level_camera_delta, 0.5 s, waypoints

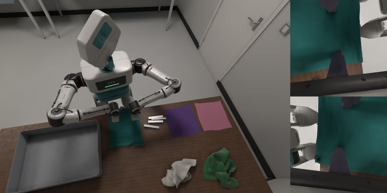R -154 1073 431, -3 99 13, 13 13 -98, 0. L -22 1074 447, -2 99 13, -13 -13 98, 0. Base. Camera 1888, 5 86 51, 100 -6 0

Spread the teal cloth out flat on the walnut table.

R493500535501493499500 L491501545501492499500 B500500500
